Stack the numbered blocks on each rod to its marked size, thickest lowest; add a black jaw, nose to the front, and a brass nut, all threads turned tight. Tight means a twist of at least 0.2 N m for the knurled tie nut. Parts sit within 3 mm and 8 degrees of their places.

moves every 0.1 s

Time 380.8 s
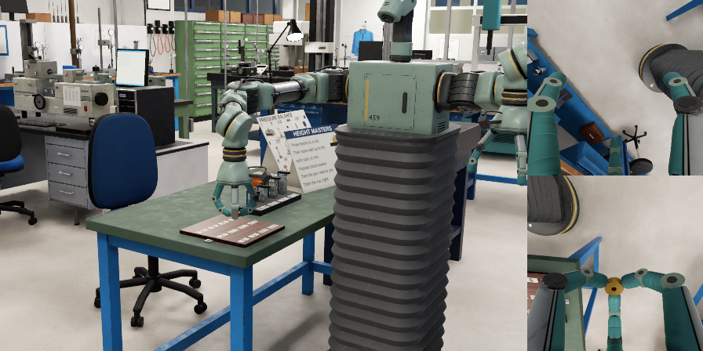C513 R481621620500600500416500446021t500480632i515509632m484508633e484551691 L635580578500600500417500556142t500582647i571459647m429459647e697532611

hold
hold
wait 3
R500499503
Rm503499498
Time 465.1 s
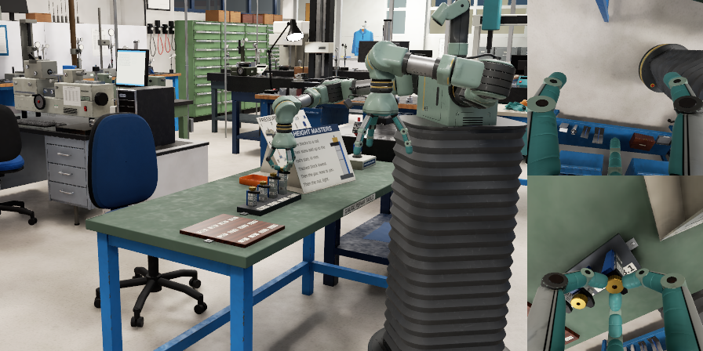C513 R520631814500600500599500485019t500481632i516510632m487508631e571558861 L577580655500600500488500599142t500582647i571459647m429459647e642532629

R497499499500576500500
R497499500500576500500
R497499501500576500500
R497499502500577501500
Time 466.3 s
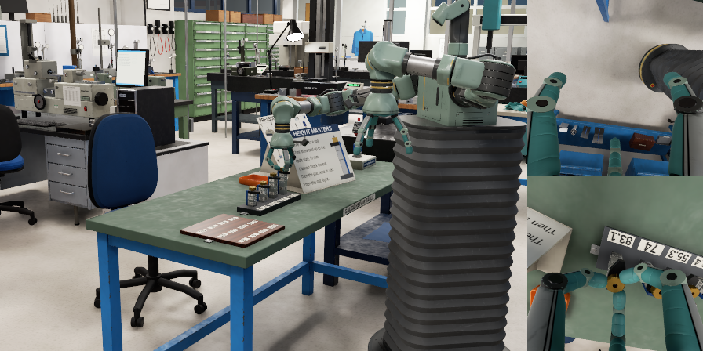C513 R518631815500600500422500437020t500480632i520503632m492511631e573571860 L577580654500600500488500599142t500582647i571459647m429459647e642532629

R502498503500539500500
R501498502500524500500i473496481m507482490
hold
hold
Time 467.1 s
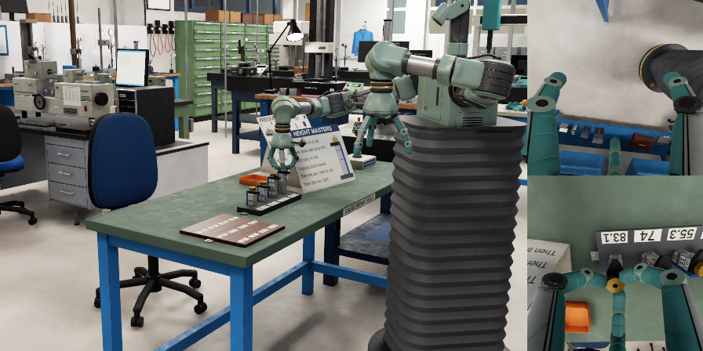C513 R519631815500600501408501460020t500480632i521503632m492511631e574572859 L577580654500600500488500599142t500582647i571459647m429459647e642532629

Rt500499500i501500500m499501500
Rt500497500i501502500m498502500
Rt500496500i502503500m496502500
Rt500494500i503505499m492504500
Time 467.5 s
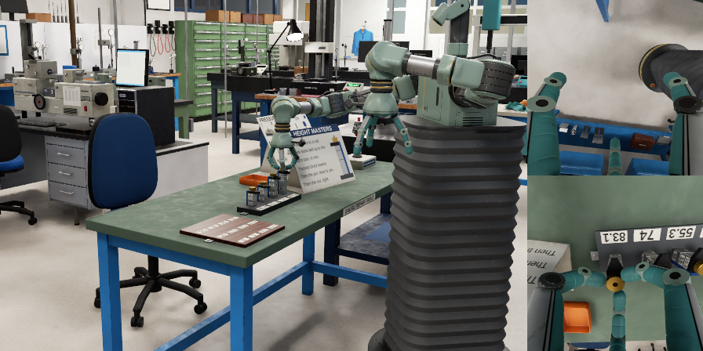C513 R519631815500600500408500461027t500477632i524504633m490513631e574572859 L577580654500600500488500599142t500582647i571459647m429459647e642532629

Rt500493500i506508499m487504501
Rt500496501i503509500m488502502
Rt500498500i500507500
Rm496499501
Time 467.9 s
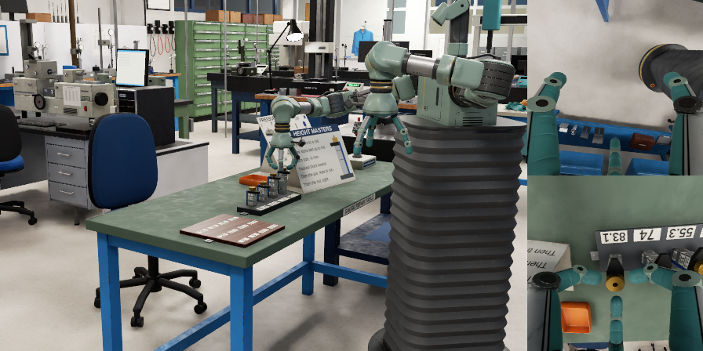C513 R518631815501600500408501461041t500471633i526513632m477515632e574572859 L577580654500600500488500599142t500582647i571459647m429459647e642532629

Ri498501500m498499500
hold
R501497501
R501490501500498501500
R501482500500495501500
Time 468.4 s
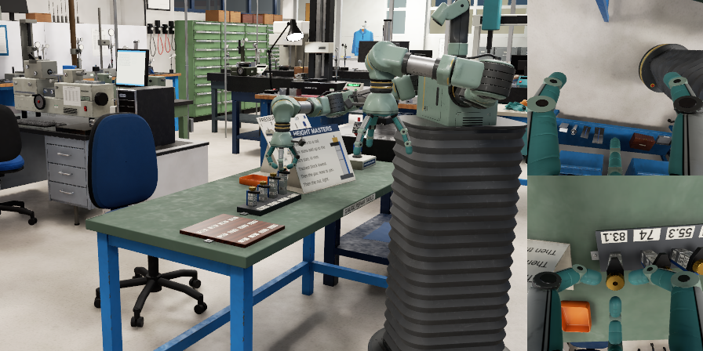C513 R518630815500600500408500460041t500471632i525514632m476514632e574572860 L577580654500600500488500599142t500582647i571459647m429459647e642532629

R502472498500490500500
R502467493500485500500t500496502i506504504m494503504
R502466485499479500500t500492506i508505507m491505507
R502469476500474500500t500492507
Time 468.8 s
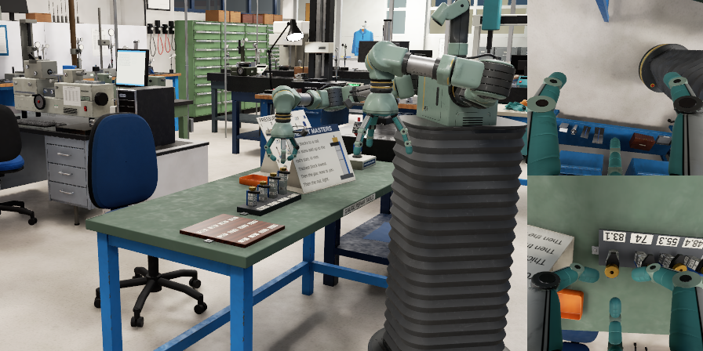C513 R519620812500600500416500445054t500466636i531517637m470518637e572566860 L577580654500600500488500599142t500582647i571459647m429459647e642532629

R503470468500468500500
R503470464500465500500t500498502
R503471465500465500500t500498501
R503474468500468500500t500500499
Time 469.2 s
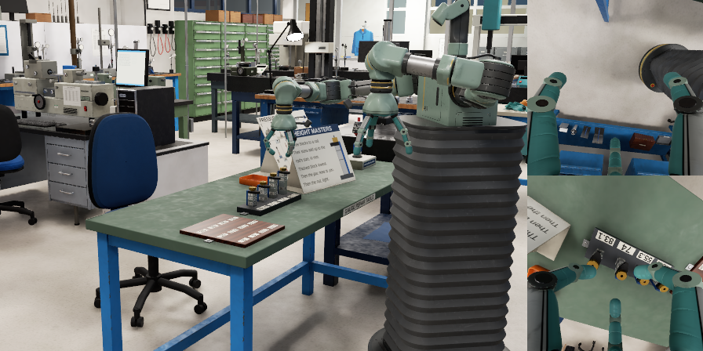C513 R519612803500600500439500421059t500462640i533519639m467519639e568559854 L577580654500600500488500599142t500582647i571459647m429459647e642532629

R502477473500472500500t500500499
R502481478500477500500t500500499
R502486484500483500500t500500501
R502490489500489500500
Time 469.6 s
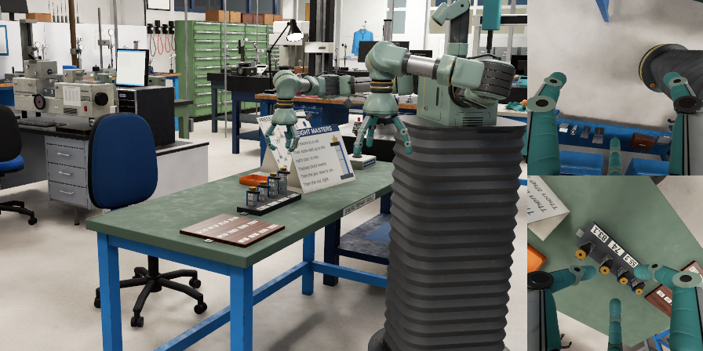C513 R519606794500600500464500407060t500462639i533519639m467519639e566553848 L577580654500600500488500599142t500582647i571459647m429459647e642532629

R502494494500494500500
hold
hold
hold
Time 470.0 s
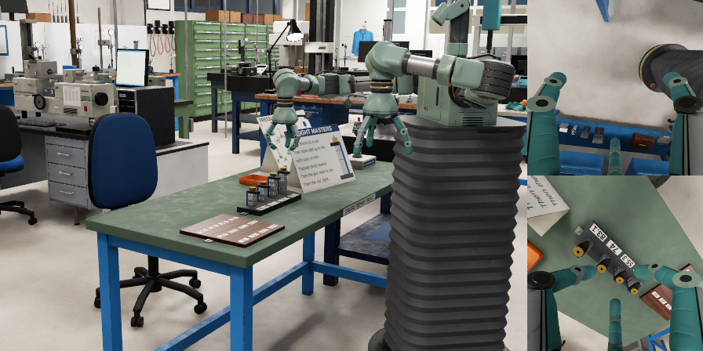C513 R520605793500600500468500405059t500462640i533519639m467519639e565552846 L577580654500600500488500599142t500582647i571459647m429459647e642532629

hold
hold
hold
hold
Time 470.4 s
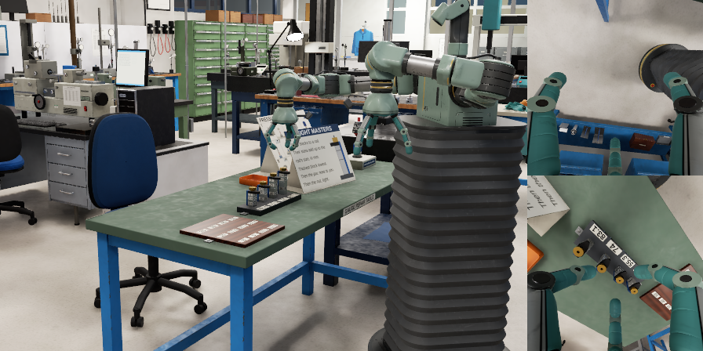C513 R520605793500600500468500405059t500462640i533519639m467519639e565552846 L577580654500600500488500599142t500582647i571459647m429459647e642532629

hold
hold
hold
hold
